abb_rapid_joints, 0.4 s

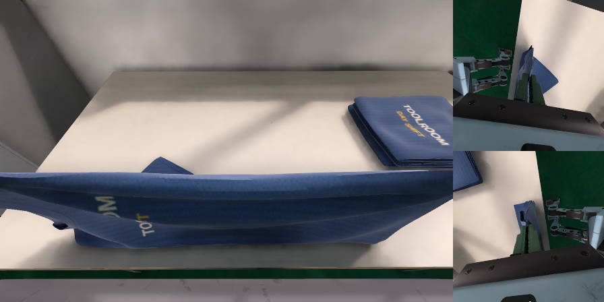R joints 157 72 -84 131 -54 111 157, 317 -312 1063, 0 0 -100, -100 1 0, 4. L joints 145 72 -70 131 -55 115 -21, 314 315 1061, -1 1 -100, 100 0 -1, 6. Torso joints 334. Base. Head 0 52. Camera 213 0 1227, 62 0 -79, 0 -100 0
T_ROB_R: MoveAbsJ [157.2,72.1,-83.9,130.9,-54.3,111.0,156.7], vmax, fine, tool0;
T_ROB_R: g_MoveTo 3.7;
T_ROB_L: MoveAbsJ [144.9,71.6,-70.4,131.2,-54.5,114.9,-21.0], vmax, fine, tool0;
T_ROB_L: g_MoveTo 5.7;
Set_torso [333.8];
Set_base [0.0,0.0,0.0];
Set_head [0.0,52.0];

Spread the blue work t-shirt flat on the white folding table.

T_ROB_R: MoveAbsJ [154.7,72.0,-85.0,130.8,-57.7,109.2,155.3], vmax, fine, tool0;
T_ROB_R: g_MoveTo 0.8;
T_ROB_L: MoveAbsJ [142.3,71.7,-71.4,131.2,-58.1,113.3,-22.6], vmax, fine, tool0;
T_ROB_L: g_MoveTo 7.2;
Set_base [0.1,0.0,0.0];
